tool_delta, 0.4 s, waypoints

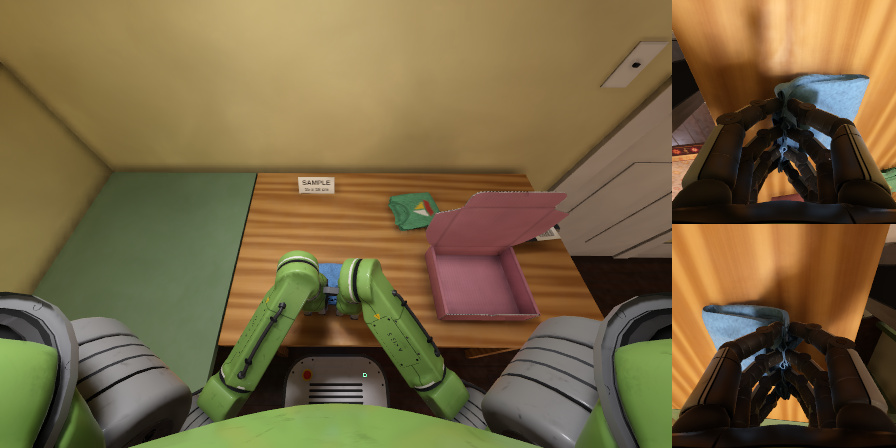R 27 698 197, -9 99 13, -7 12 -99, 2, tips 19 -6 146, 18 12 147, -18 6 147, -18 -8 145. L -47 698 203, 10 99 12, 5 -12 99, 2, tips 18 9 145, 18 -9 146, -18 -6 147, -18 9 146. Base. Head 0 57. Camera 753, 0 84 54, 100 0 0

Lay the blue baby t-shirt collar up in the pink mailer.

R499495490499500500498t500528482i500460472m500459469r500537475 L499505489501501501498t500475485i500539473m500540469r500461473 B500500500 E500500
